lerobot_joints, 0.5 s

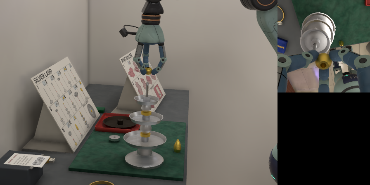R joints -16 22 66 -3 84 147, 524 139 322, 1 -1 -100, -66 -75 0, 20, tips 0 -18 145, 15 9 145, -16 9 145. Torso joints 270. Base. Camera 406 1402 601, 11 -96 -27, -99 -12 4
{"j1.pos": -15.7, "j2.pos": 21.8, "j3.pos": 66.4, "j4.pos": -2.7, "j5.pos": 83.5, "j6.pos": 147.1, "grip.pos": 14, "thumb_x.pos": 0.0, "thumb_y.pos": -17.9, "thumb_z.pos": 145.1, "index_x.pos": 15.4, "index_y.pos": 9.2, "index_z.pos": 145.0, "middle_x.pos": -15.5, "middle_y.pos": 9.2, "middle_z.pos": 144.7, "t1.pos": 270.4, "forward.pos": 0.0, "left.pos": 0.0, "turn_left.pos": 0.0}

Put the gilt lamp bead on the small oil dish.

{"j1.pos": -17.9, "j2.pos": 22.7, "j3.pos": 64.4, "j4.pos": -2.8, "j5.pos": 84.8, "j6.pos": 149.3, "grip.pos": 4, "thumb_x.pos": 0.0, "thumb_y.pos": 3.5, "thumb_z.pos": 133.6, "index_x.pos": -8.0, "index_y.pos": -8.0, "index_z.pos": 128.5, "middle_x.pos": 7.0, "middle_y.pos": -7.3, "middle_z.pos": 129.2, "t1.pos": 270.4, "forward.pos": 0.0, "left.pos": 0.0, "turn_left.pos": 0.0}
